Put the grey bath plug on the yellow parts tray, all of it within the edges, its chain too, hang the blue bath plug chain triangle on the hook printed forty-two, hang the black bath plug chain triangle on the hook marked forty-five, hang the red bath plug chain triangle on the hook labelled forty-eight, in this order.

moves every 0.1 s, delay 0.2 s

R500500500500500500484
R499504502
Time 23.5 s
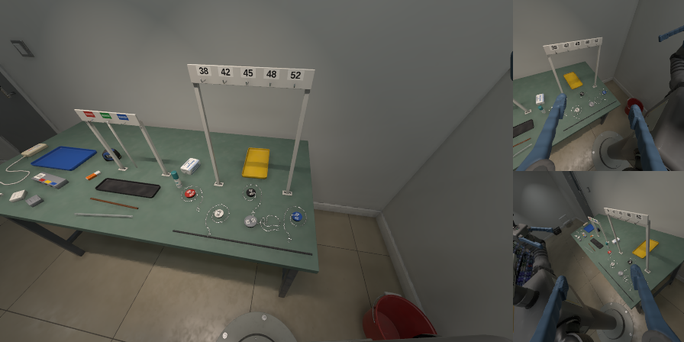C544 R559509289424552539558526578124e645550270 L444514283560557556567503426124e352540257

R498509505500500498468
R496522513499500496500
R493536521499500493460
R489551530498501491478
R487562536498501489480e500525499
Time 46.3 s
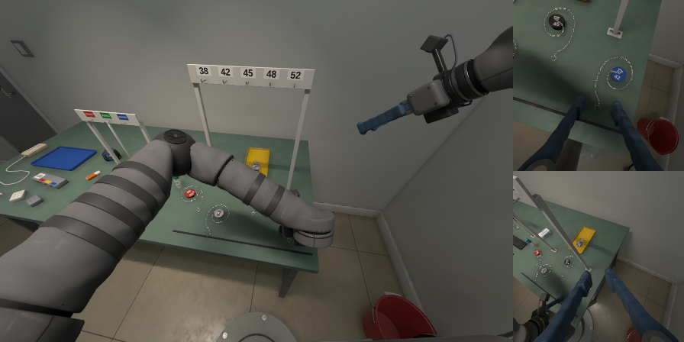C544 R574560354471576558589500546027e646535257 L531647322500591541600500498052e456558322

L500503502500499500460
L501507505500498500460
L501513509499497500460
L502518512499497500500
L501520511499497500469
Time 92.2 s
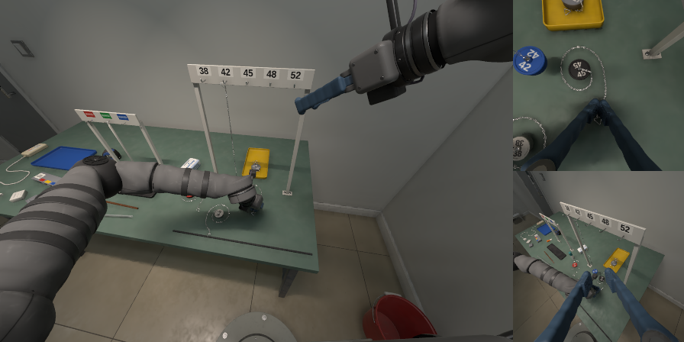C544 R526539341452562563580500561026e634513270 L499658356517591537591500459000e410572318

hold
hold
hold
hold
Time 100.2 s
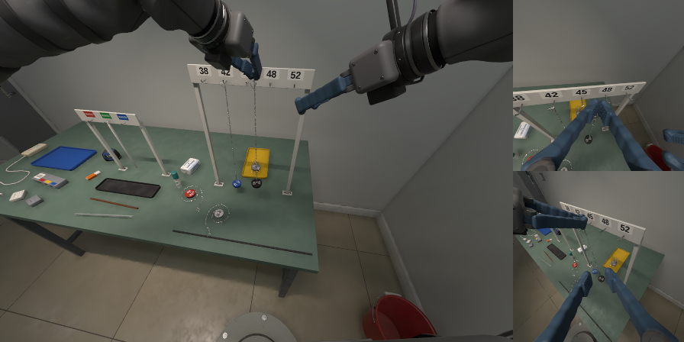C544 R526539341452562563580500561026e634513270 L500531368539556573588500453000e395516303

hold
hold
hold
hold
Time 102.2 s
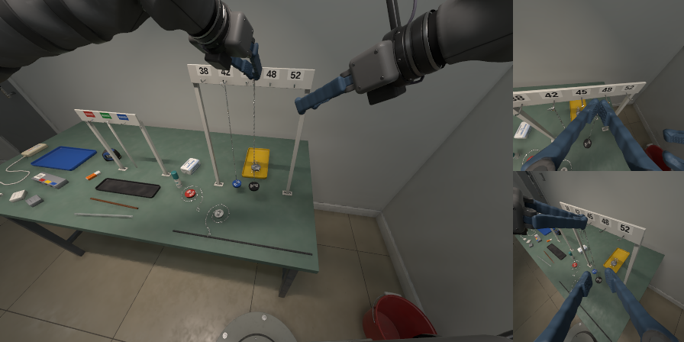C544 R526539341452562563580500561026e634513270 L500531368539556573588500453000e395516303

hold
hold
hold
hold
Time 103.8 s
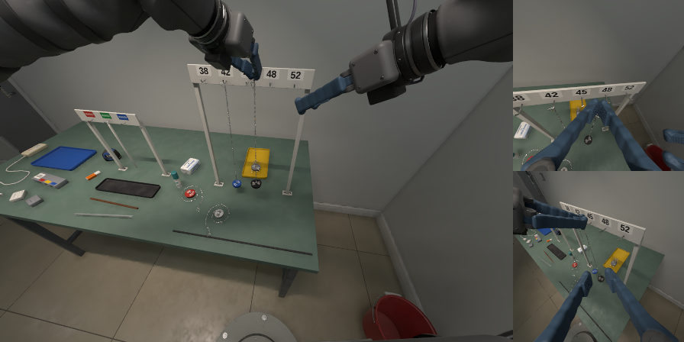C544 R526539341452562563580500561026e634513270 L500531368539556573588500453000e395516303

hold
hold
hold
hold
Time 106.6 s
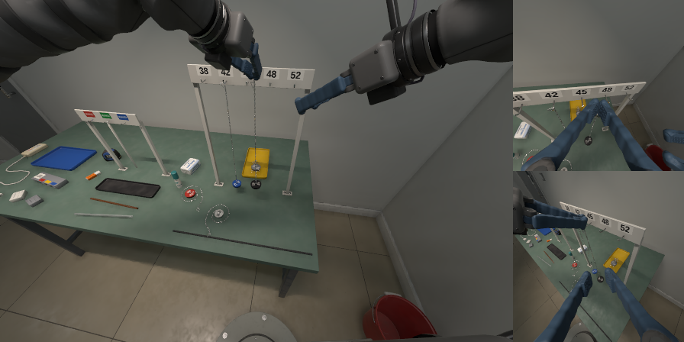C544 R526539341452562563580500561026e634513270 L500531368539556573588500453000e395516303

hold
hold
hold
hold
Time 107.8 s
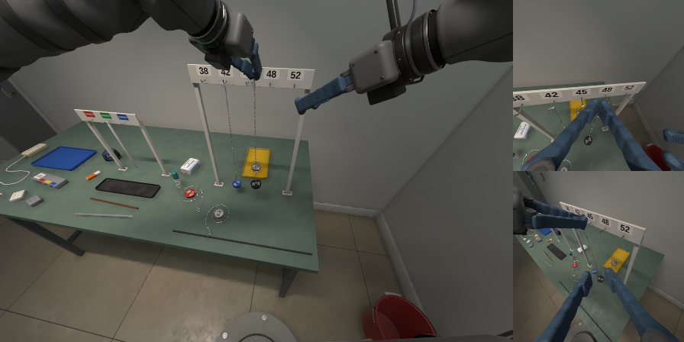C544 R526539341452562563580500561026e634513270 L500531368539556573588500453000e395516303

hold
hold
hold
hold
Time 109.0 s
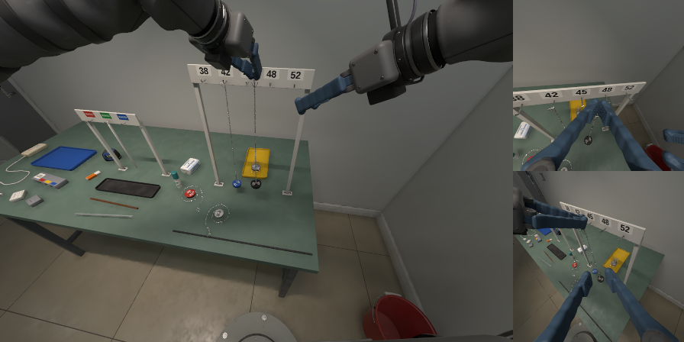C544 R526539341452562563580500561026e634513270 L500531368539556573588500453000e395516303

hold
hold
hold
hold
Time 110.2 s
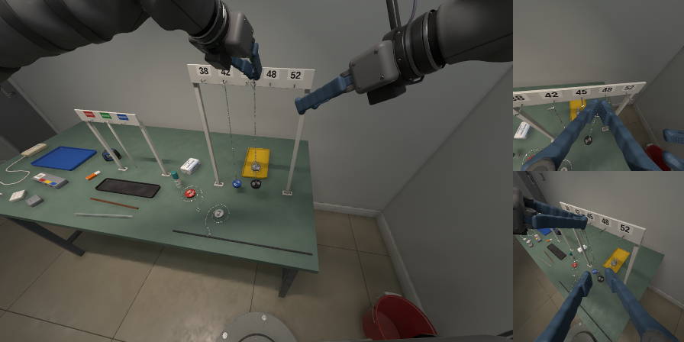C544 R526539341452562563580500561026e634513270 L500531368539556573588500453000e395516303

hold
hold
hold
hold
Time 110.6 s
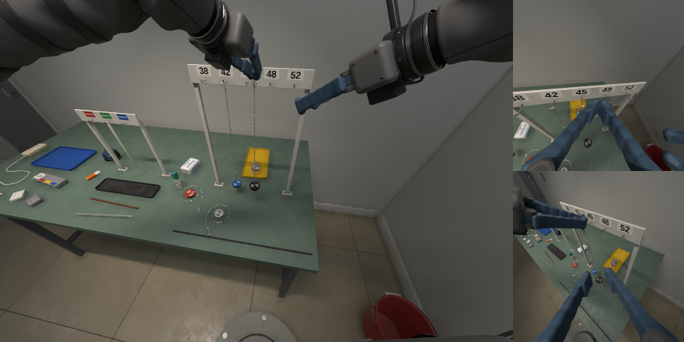C544 R526539341452562563580500561026e634513270 L500531368539556573588500453000e395516303

hold
hold
hold
hold
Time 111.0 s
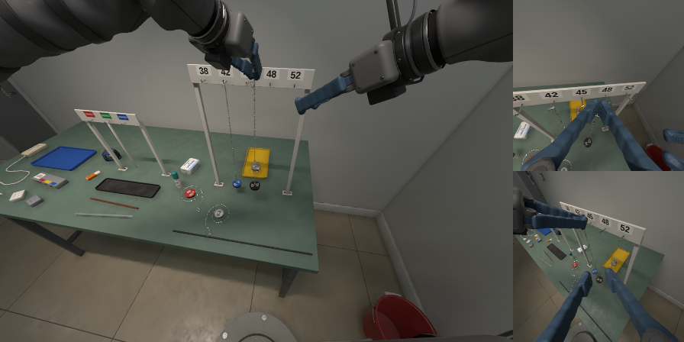C544 R526539341452562563580500561026e634513270 L500531368539556573588500453000e395516303

hold
hold
hold
hold
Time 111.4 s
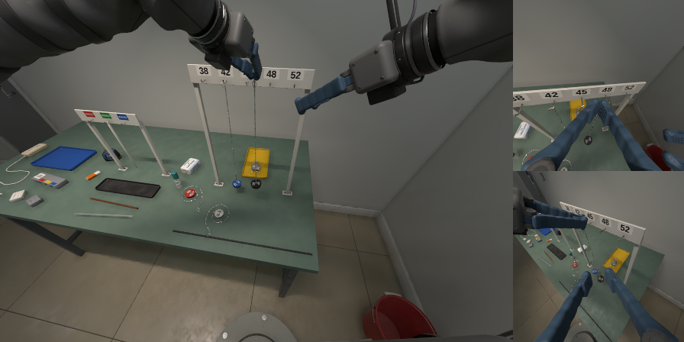C544 R526539341452562563580500561026e634513270 L500531368539556573588500453000e395516303

hold
hold
hold
hold
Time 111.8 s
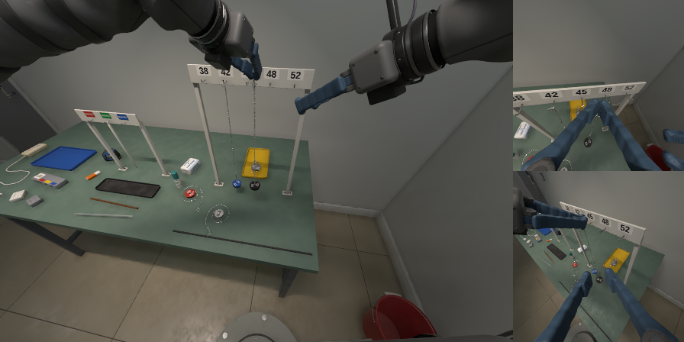C544 R526539341452562563580500561026e634513270 L500531368539556573588500453000e395516303

hold
hold
hold
hold
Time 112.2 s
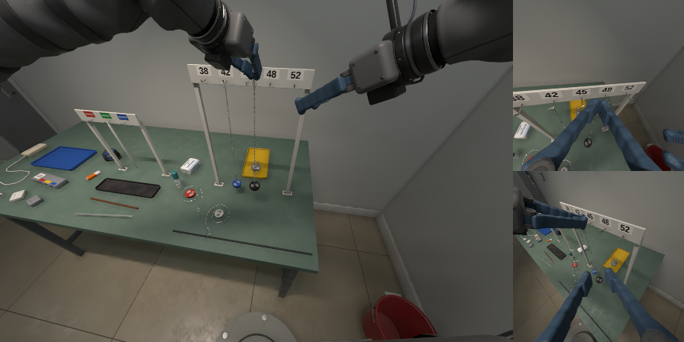C544 R526539341452562563580500561026e634513270 L500531368539556573588500453000e395516303

hold
hold
hold
hold
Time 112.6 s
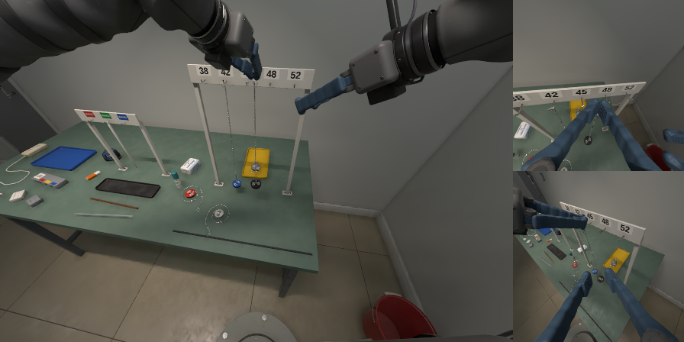C544 R526539341452562563580500561026e634513270 L500531368539556573588500453000e395516303

hold
hold
hold
hold
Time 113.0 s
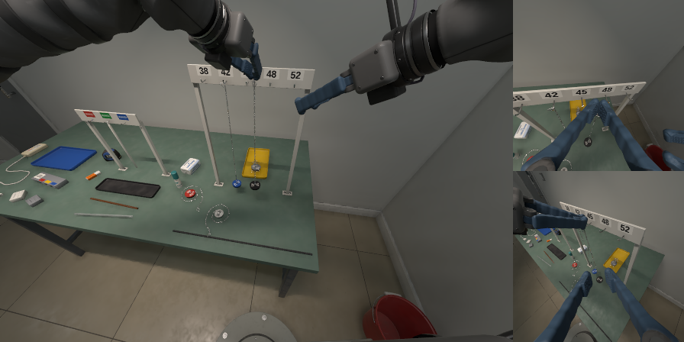C544 R526539341452562563580500561026e634513270 L500531368539556573588500453000e395516303

hold
hold
hold
hold
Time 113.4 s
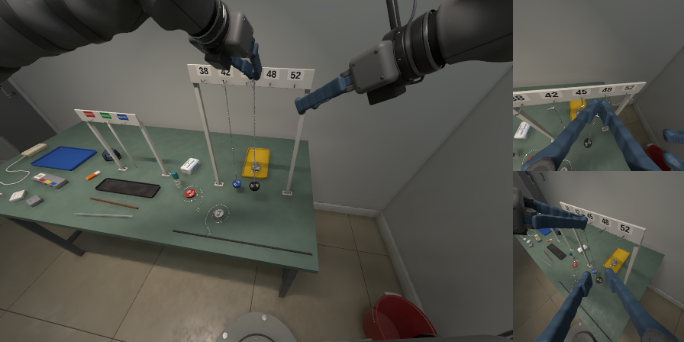C544 R526539341452562563580500561026e634513270 L500531368539556573588500453000e395516303

hold
hold
hold
hold
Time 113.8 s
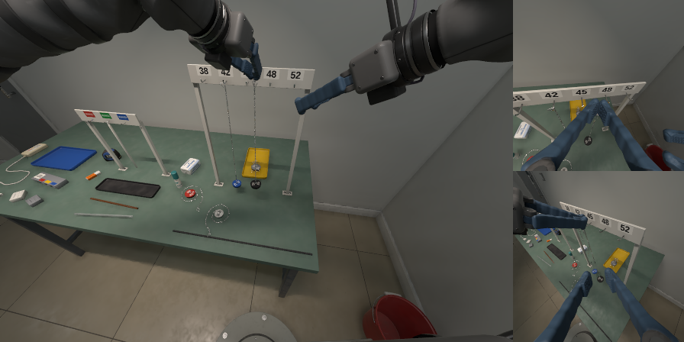C544 R526539341452562563580500561026e634513270 L500531368539556573588500453000e395516303

hold
hold
hold
hold
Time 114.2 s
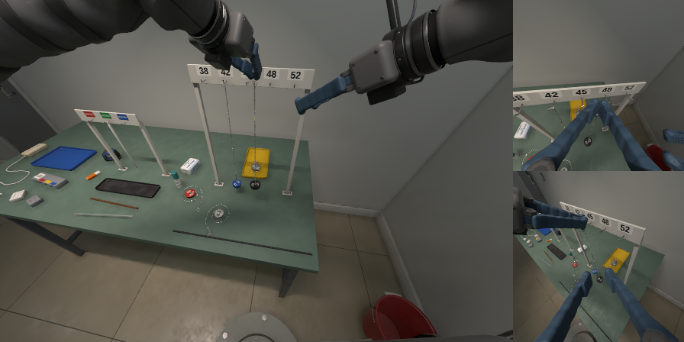C544 R526539341452562563580500561026e634513270 L500531368539556573588500453000e395516303

R498502502500501500500 L499500501
R494505506 L497500503
R489510512501502501500 L494501507
R484515517503502502500 L492502510
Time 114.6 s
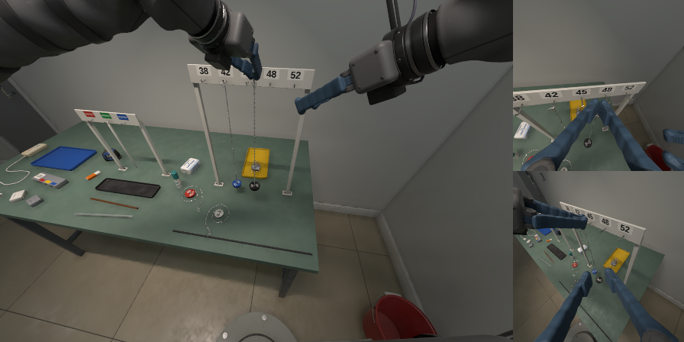C544 R526539341452562563580500560026e634513270 L500531368539556573588500453000e395516303

R480518520504503503500 L490502511e494502498
R477520521504503503500 L490501512
R476520522504503503500e480492524 L491501511
R476520522504503502500 L493501511
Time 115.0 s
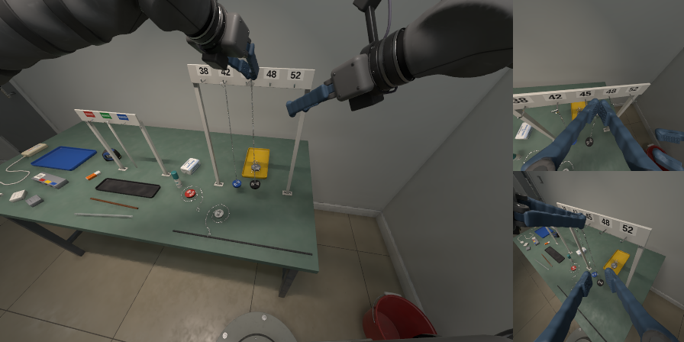C544 R522543346453560565581500558026e630512275 L498532370539556573588500453000e394517303

R477520522504503502500 L497501510
R476520522504503503500 L499500509
R477521523504503503500 L500500508502500499500
R477521523504503503500 L501501508504500498500
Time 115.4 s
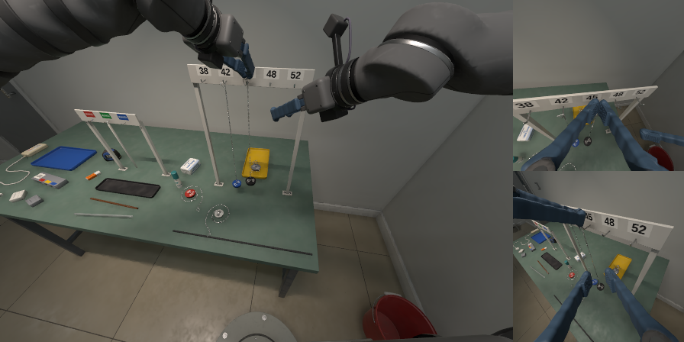C544 R514550353454556569583500556026e624510283 L495532374539556573588500453000e393518303

R477520523504504503500 L500502507508500496500
R477520522504504503500 L500503506511500495500
R477518523504503502500 L500504504511500494500
R479514523503502502500e475506524 L501505502509500495500
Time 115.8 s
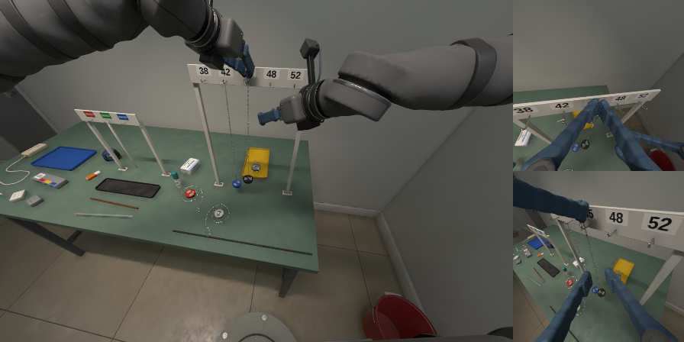C544 R506556360455551573585500552026e616511293 L495532377540553575588500453000e393520303

R481509524e478504519 L502505501
R483505524e480502516 L501504501503500498500
R485502524
R486501523
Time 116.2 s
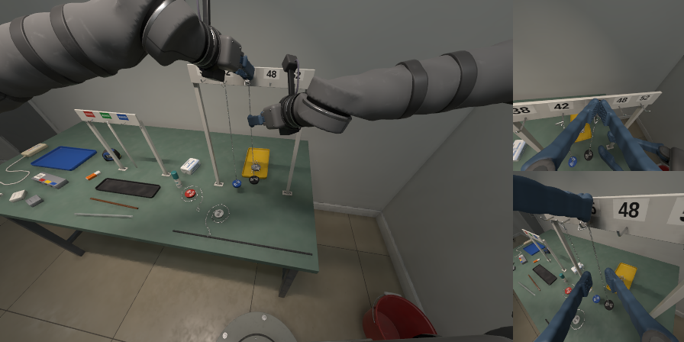C544 R499561368456548576587500550026e608513301 L496534378543542580588500453000e390525304

R489500518
R492500513
R496499507
hold
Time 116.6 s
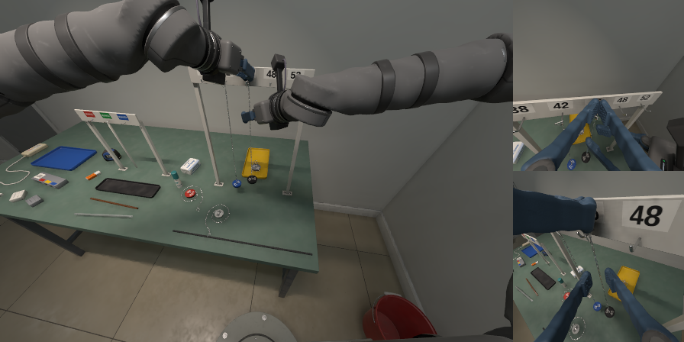C544 R495562376456548576587500550026e603514306 L496534378543541581588500453000e389526304

hold
R500500501501500500474
hold
hold
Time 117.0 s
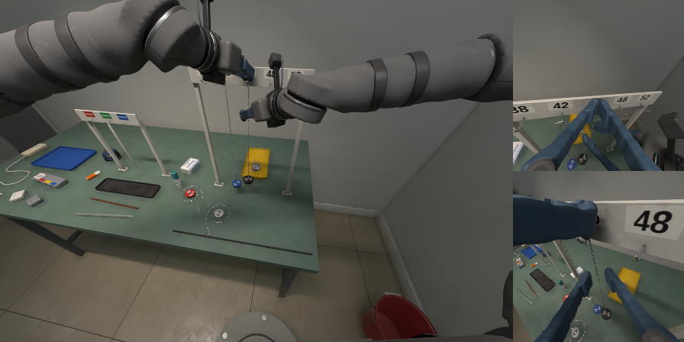C544 R494562377456548576587500550026e601514306 L496534378543541580588500453000e389526304

hold
hold
hold
hold
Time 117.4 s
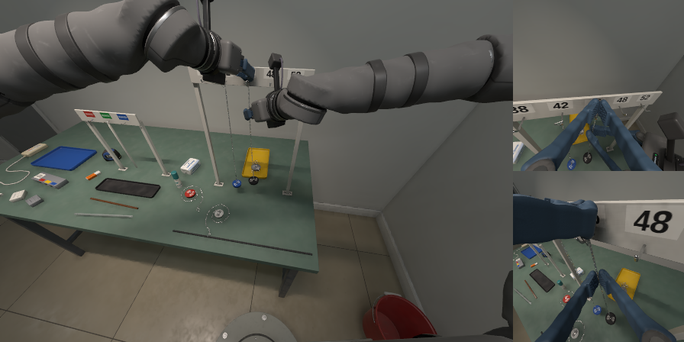C544 R494562378456547577587500550001e601514307 L496534378543541580588500453000e389526304

hold
hold
hold
hold
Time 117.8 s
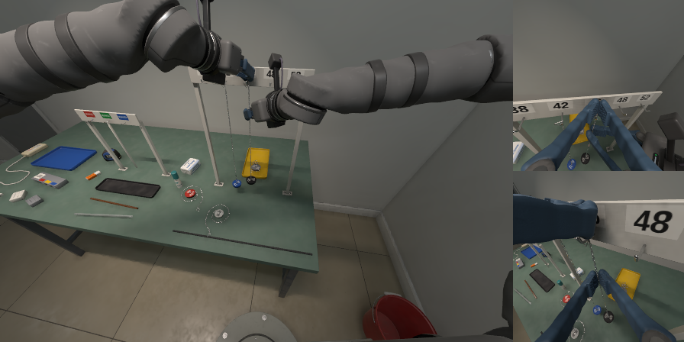C544 R494562378456547577587500550001e601514307 L496534378543541580588500453000e389526304

hold
hold
hold
hold
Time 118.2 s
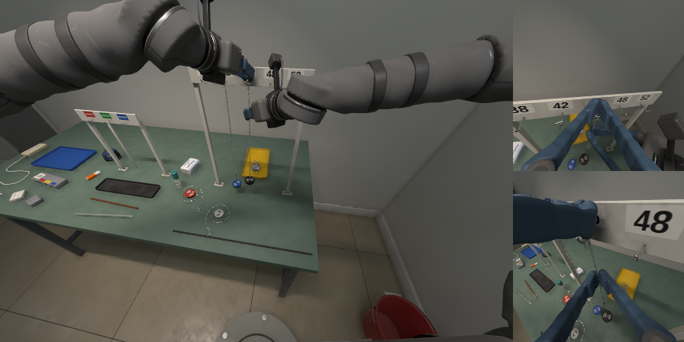C544 R494562378456547577587500550001e601514307 L496534378543541580588500453000e389526304

hold
hold
hold
hold
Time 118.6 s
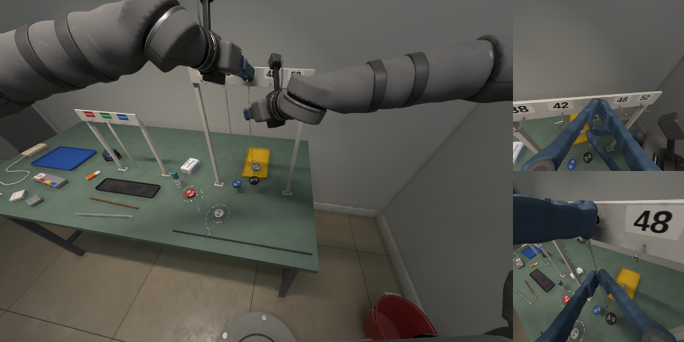C544 R494562378456547577587500550001e601514307 L496534378543541580588500453000e389526304

hold
hold
hold
hold
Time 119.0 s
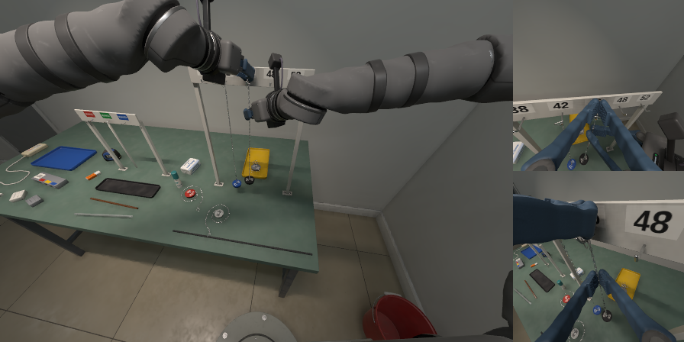C544 R494562378456547577587500550001e601514307 L496534378543541580588500453000e389526304

hold
hold
hold
hold
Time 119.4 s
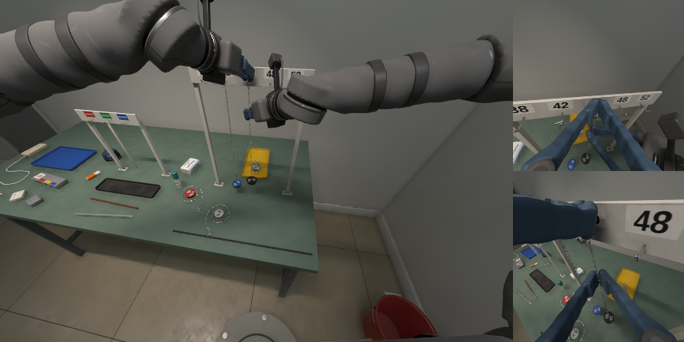C544 R494562378456547577587500550001e601514307 L496534378543541580588500453000e389526304

hold
hold
hold
hold
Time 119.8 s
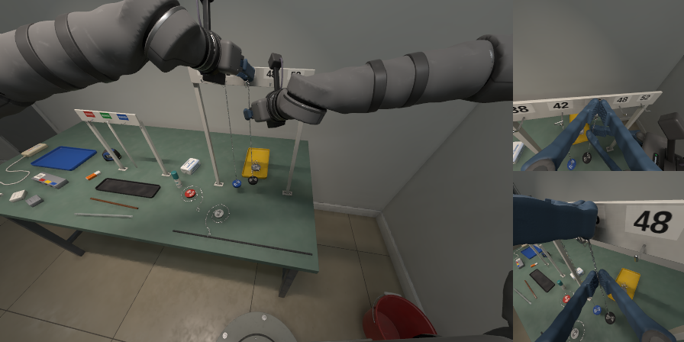C544 R494562378456547577587500550001e601514307 L496534378543541580588500453000e389526304

hold
hold
hold
hold
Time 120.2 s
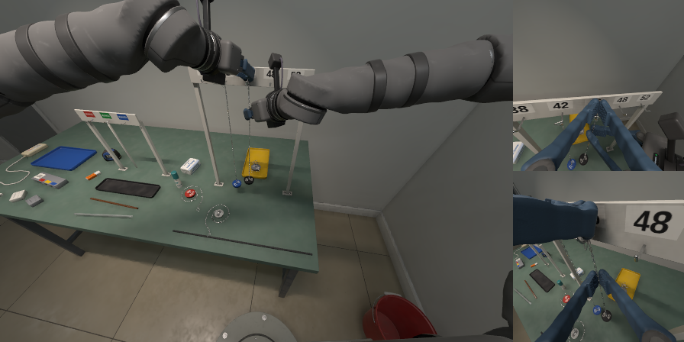C544 R494562378456547577587500550001e601514307 L496534378543541580588500453000e389526304

hold
hold
hold
hold
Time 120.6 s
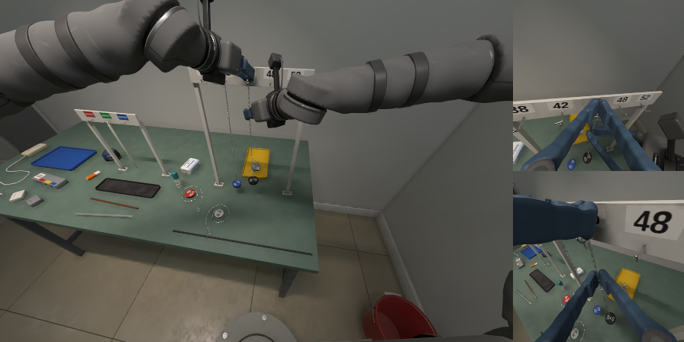C544 R494562378456547577587500550001e601514307 L496534378543541580588500453000e389526304

hold
hold
hold
hold
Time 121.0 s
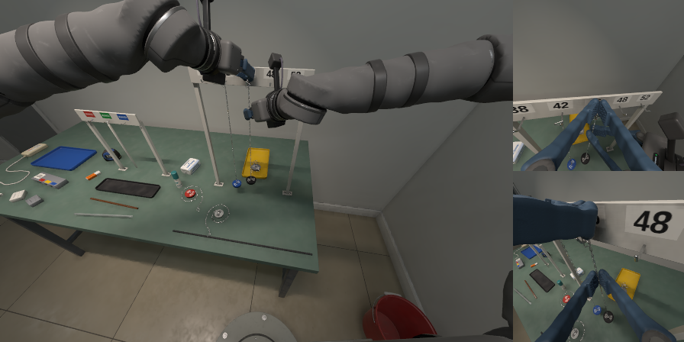C544 R494562378456547577587500550001e601514307 L496534378543541580588500453000e389526304

hold
hold
hold
hold
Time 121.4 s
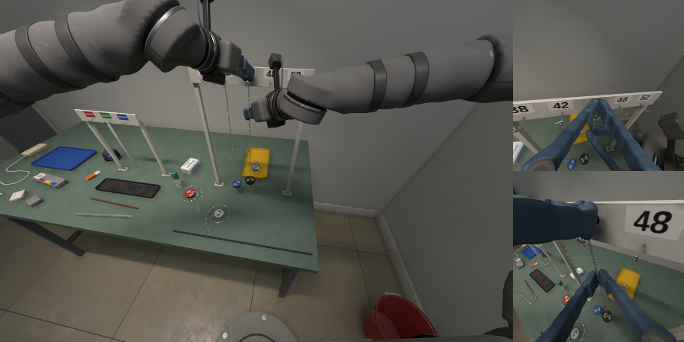C544 R494562378456547577587500550001e601514307 L496534378543541580588500453000e389526304

L500500500500500500510
L500500500500500500508
hold
hold
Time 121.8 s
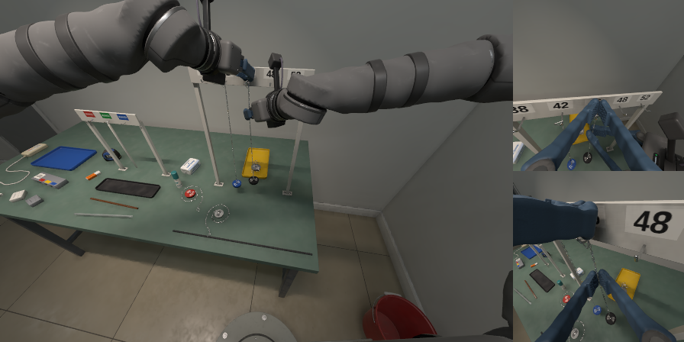C544 R494562378456547577587500550001e601514307 L496534378543541580588500453000e389526304

hold
hold
hold
hold
